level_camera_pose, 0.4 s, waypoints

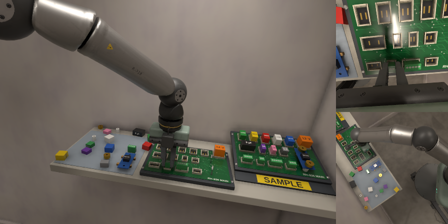R 21 365 499, 0 100 0, 99 0 -17, 15. Base. Camera 401, 2 37 93, 100 -6 0
R505591375500600500599500483015 B500500500

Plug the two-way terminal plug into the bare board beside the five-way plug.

R505591375500600500599500483030
